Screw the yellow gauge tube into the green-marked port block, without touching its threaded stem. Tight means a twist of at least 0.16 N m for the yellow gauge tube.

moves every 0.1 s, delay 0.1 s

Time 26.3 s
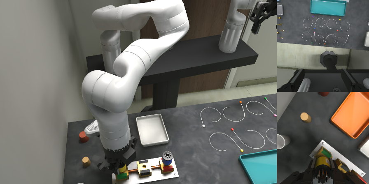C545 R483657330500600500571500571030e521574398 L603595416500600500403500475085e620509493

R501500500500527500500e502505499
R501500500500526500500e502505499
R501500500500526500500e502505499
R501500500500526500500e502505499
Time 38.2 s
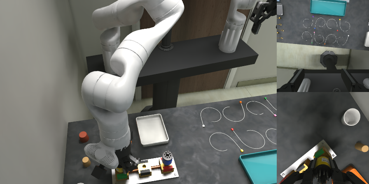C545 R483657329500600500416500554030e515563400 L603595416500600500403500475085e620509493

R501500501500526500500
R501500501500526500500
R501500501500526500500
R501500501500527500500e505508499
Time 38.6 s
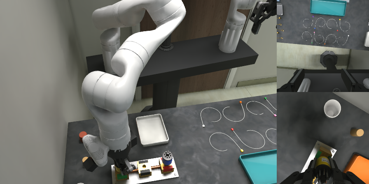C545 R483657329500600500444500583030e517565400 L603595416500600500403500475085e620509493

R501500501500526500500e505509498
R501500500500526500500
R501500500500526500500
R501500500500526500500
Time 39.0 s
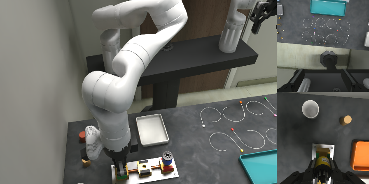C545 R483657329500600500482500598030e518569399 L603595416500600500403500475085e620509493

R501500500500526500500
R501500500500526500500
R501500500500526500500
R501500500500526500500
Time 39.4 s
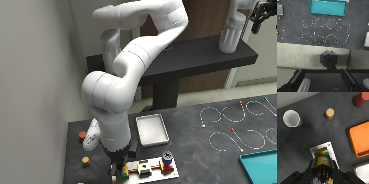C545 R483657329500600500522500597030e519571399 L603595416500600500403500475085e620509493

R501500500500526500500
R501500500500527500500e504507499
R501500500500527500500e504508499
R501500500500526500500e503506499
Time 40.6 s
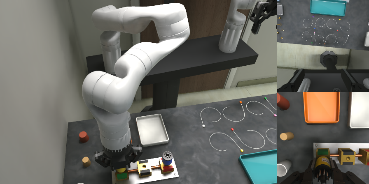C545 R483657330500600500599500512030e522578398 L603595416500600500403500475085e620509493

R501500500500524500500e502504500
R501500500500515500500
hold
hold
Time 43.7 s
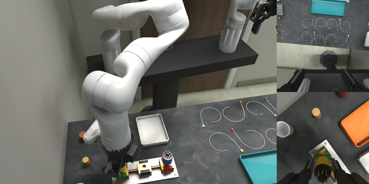C545 R483657330500600500540500592043e520572399 L603595416500600500403500475085e620509493

R500500500500474500500
R501500499500474500500
R499500500500474500500
R500500500500474500500
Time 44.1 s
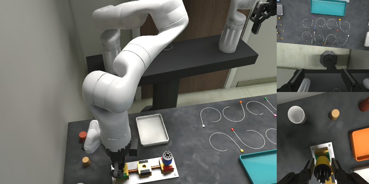C545 R483657330500600500501500600043e519570399 L603595416500600500403500475085e620509493

R500500500500474500500
R500500500500474500500
R500499500500474500500e498497500
R500499500500474500500
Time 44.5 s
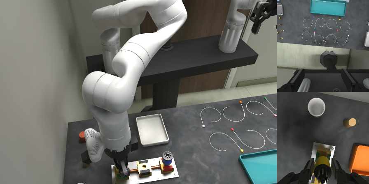C545 R483657330500600500461500592043e517567400 L603595416500600500403500475085e620509493

R500501500500474500500
R500500500500473500500
R500500500500474500500
R500500500500474501500
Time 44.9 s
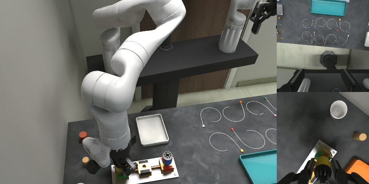C545 R483657330500600500428501569043e516565400 L603595416500600500403500475085e620509493

R500499500500474501500
R500499500500474500500
R500500500500474500500
R500501500500474500500
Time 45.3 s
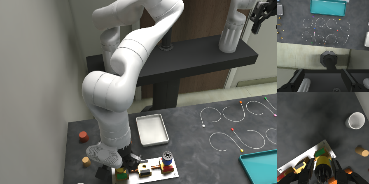C545 R483657330500600500406500535043e514562400 L603595416500600500403500475085e620509493

R500500500500474500500
R499499500500474500500
R500500500500474500500e497498500
R501500500500473500500
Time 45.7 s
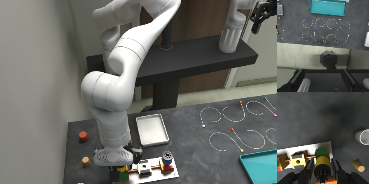C545 R483657330500600500400500495043e512559401 L603595416500600500403500475085e620509493

R501500500500473501500
R500499500500474501500
R500499500500474500500
R499500500500474500500
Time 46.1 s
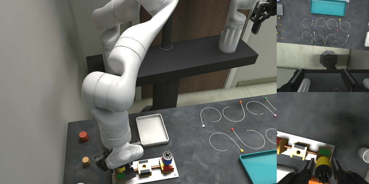C545 R483657330500600500411500455043e510557401 L603595416500600500403500475085e620509493

R500501500500474500500
R500500500500474500500
R500500500500474500500
R500500500500474500500
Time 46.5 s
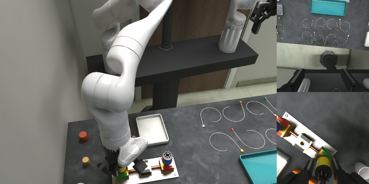C545 R483657330500600500436500423044e507555401 L603595416500600500403500475085e620509493

R500500500500474500500
R500499500500474500500
R500499500500474500500
R500500500500474500500
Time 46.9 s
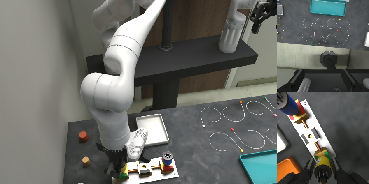C545 R483657330500600500471500404043e504552401 L603595416500600500403500475085e620509493

R499500500500474500500
R500500500500474500500
R501500500499474500500
R500500500499474500500
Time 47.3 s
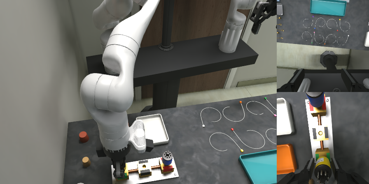C545 R483657330500600501512501401043e500550401 L603595416500600500403500475085e620509493

R500500500500474500500
R500500501500474500500
R500500500500474500500e496497501
R499499500500475500500
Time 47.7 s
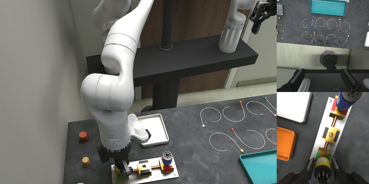C545 R483657330500600500550500413043e497548401 L603595416500600500403500475085e620509493

R500500500500483500500
R500500500
hold
R501500500500500500460
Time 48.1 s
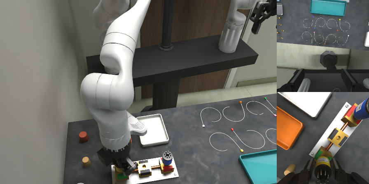C545 R483657330500600500570500429044e496547401 L603595416500600500403500475085e620509493

R500500500500500500460
R500500500500500500460
hold
R500500500500500500460
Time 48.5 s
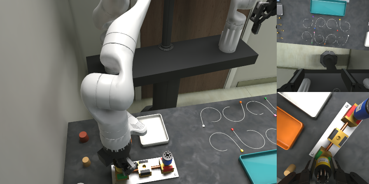C545 R483657330500600500570500429034e496547401 L603595416500600500403500475085e620509493

hold
hold
hold
R500500500500512500500
R500500500500523500500
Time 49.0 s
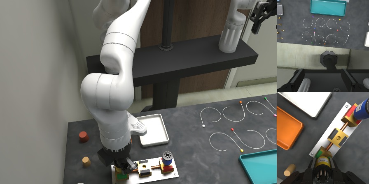C545 R483657330500600500569500427030e496547401 L603595416500600500403500475085e620509493

R500500500500526500500
R500500500500526500500
R500500500500526500500
R500500500500526500500
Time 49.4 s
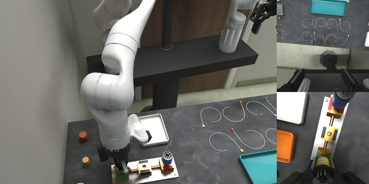C545 R483657330500600500535500406030e499549401 L603595416500600500403500475085e620509493

R500500500500527500500
R500500500500527500500
R500500500500526500500
R500500500500526500500
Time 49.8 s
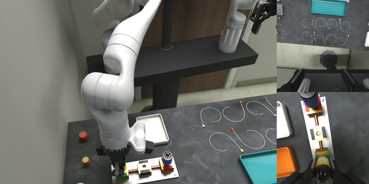C545 R483657329500600500494500400030e502551401 L603595416500600500403500475085e620509493

R500500501500526500500
R500500501500526500500
R500500501500526500500
R500500501500526500500
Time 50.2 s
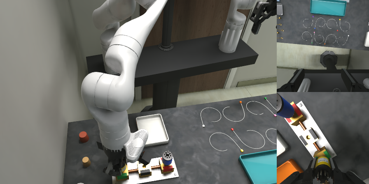C545 R483657329500600500455500411030e505553401 L603595416500600500403500475085e620509493

R500500501500526500500
R500500501500526500500
R500500501500527500500
R500500501500527500500e509508499
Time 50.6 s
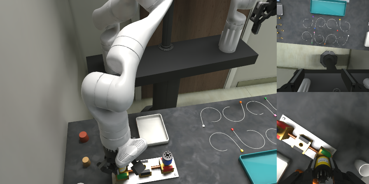C545 R483657329500600500424500436030e508555401 L603595416500600500403500475085e620509493

R500500501500526500500
R500500501500526500500
R500500501500526500500
R500500501500526500500
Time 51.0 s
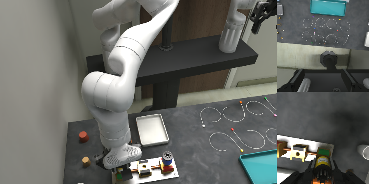C545 R483657329500600500404500471030e511558401 L603595416500600500403500475085e620509493

R501500501500526500500
R501500501500526500500
R501500501500526500500
R501500501500526500500
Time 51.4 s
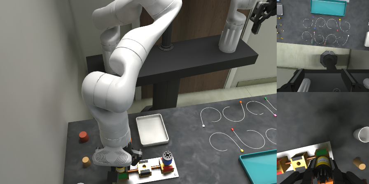C545 R483657329500600500401500512030e513560400 L603595416500600500403500475085e620509493

R501500501500526500500
R501500501500526500500
R501500501500526500500
R501500501500527500500
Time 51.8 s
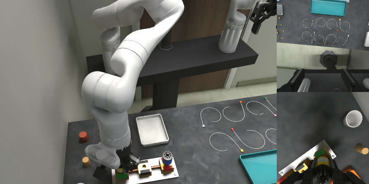C545 R483657329500600500413500550030e515563400 L603595416500600500403500475085e620509493

R501500501500527500500e506508499
R501500501500526500500e505508499
R501500501500526500500e504507499
R501500501500526499500e504506499
